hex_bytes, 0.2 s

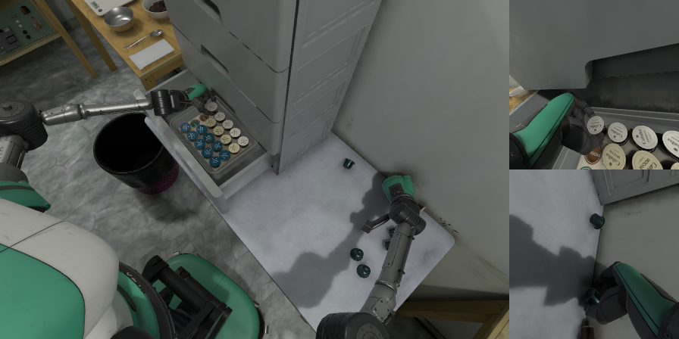R 426 832 310, 59 79 15, -25 0 97, 15, tips 15 26 124, 15 68 125, 6 44 74, -10 40 66, -21 39 60. L -169 785 619, 36 93 6, -26 16 -95, 14, tips 15 -27 124, 15 -67 125, 6 -45 62, -10 -43 56, -22 -42 51. Base. Camera 850, -2 90 43, 100 3 0

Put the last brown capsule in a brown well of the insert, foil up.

800800800800800800FFF8007E47F48008127F58008008008017FF7F17FC80D7F37F380482A800800800DBD7FF8688197F378D819800800800800800800800800800800800800
